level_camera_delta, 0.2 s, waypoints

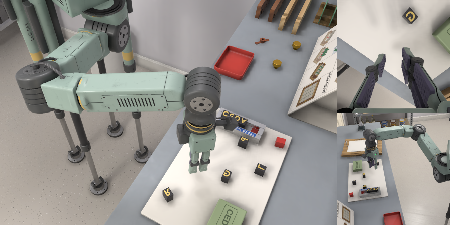R 64 706 438, 0 100 1, 20 1 -98, 32. Base. Camera 786, 0 77 64, 100 0 0

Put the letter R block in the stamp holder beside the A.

R438511440500465500500 B499500500
